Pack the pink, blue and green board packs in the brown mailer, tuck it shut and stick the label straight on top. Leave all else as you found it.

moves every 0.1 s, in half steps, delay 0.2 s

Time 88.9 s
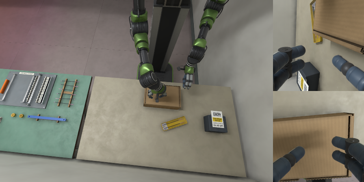C569 R532710326500600495400500507040t500471646i512528647m488528646e502650415 L587712344487552416502585552040t500530646i512472647m488472646e621646462

L628534409482510506500
L635540419480512506500
L640544432480512506500
L644546448478514504500
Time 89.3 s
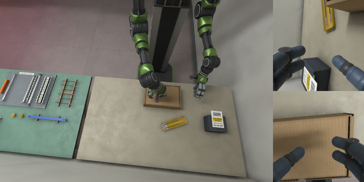C569 R532710325499600495400500507040t500471646i512528647m488528646e502650415 L610717327479543412501590544040t500530646i512472647m488472646e604651449

L649550458478514504500
L638548469480512502500
L617540479484508502500
L581526488490506501500
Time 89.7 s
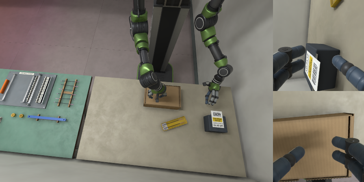C569 R532710326499600495400500507040t500471645i512528647m488528646e502650415 L633725319470531410501595532040t500530646i512472647m488472646e609653429

L544514496
hold
L502500504500500498500
hold
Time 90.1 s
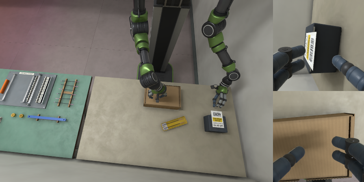C569 R532710325499600495400500507040t500471646i512528647m488528646e502650415 L644729317467527409501596528040t500530646i512472647m488472646e615652421

hold
L497498490
L494500480
L493500469
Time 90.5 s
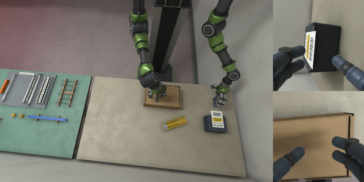C569 R532710326499600495400500507040t500471646i512528647m488528646e502650415 L644729317468527409502596528040t500530646i512472647m488472646e615652421

L490500461
L490500457
L490500457
L490500463
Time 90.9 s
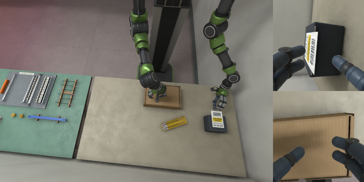C569 R532710326499600495400500507040t500471645i512528647m488528646e502650415 L643729310468527409502596528040t500530646i512472647m488472646e618652416

L493498471
L494498482
hold
hold
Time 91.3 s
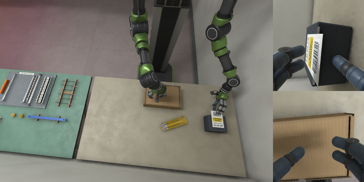C569 R532710326499600495400500507040t500471645i512528647m488528646e502650415 L642730305468527409502596528040t500530646i512472647m488472646e619651412

L498498502
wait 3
Lt500495499i500505499m500504500
Lt500494499m500505500
Lt500494500i500505500
Lt500495500i500504500m500505500
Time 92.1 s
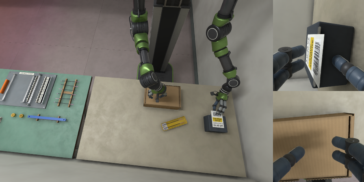C569 R532710326499600495400500507040t500471645i512528647m488528646e502650415 L641730304468527409502596528039t500529646i512473647m488473646e620651411

Lt500496500i500504500m500505500
Lt500495500i500505500
Lt500495500i500504500m500505500
Lt500495500i500504500m500505500
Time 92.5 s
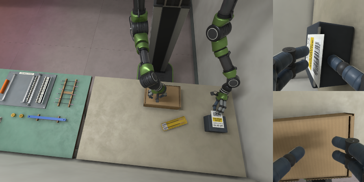C569 R532710326499600495400500507040t500471645i512528647m488528646e502650415 L641730304468527409502596528026t500522645i512479646m488479646e620651411

Lt500495500i500505500
Lt500495500m500505500
Lt500495500i500504500m500505500
Lt500495500i500505500
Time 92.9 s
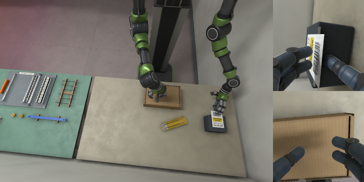C569 R532710326499600495400500507040t500471646i512528647m488528646e502650415 L641730304468527409502596528014t500515645i512484646m488485646e620651411

Lt500495500m500505500
Lt500495500i500505500m500505500
Lt500495500i500505500m500505500
Li500505500m500502500
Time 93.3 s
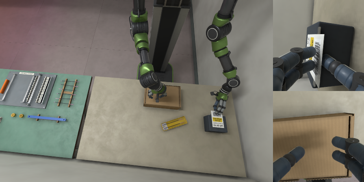C569 R532710326499600495400500507040t500471646i512528647m488528646e502650415 L641730304468527409502596528003t500509645i512489646m488490647e620651411

Li500505500m500500499
Lt500494497i500504498m500506497
Lt500488494i500508496m500511496
Lt500484491i500511494m500514494
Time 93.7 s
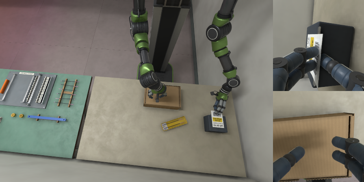C569 R532710326499600495400500507040t500471645i512528647m488528646e502650415 L642729305468527409502596528000t500508646i512492647m488490647e620651412

L498496502
L498488502i500512494
L498480500
L498466500
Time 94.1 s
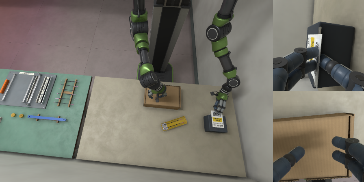C569 R532710326499600495400500507040t500471646i512528647m488528646e502650415 L641729304468527409502596528000t500506645i512493646m488492646e620651412

L496452500
L488434505m500512495
L477422512
L460416520
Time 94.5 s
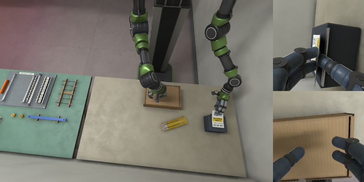C569 R532710326499600495400500507040t500471646i512528647m488528646e502650415 L641725304468527409502596528000t500505644i512493646m488493646e618651414

L443418530
L419440540
L400462550
L385482557
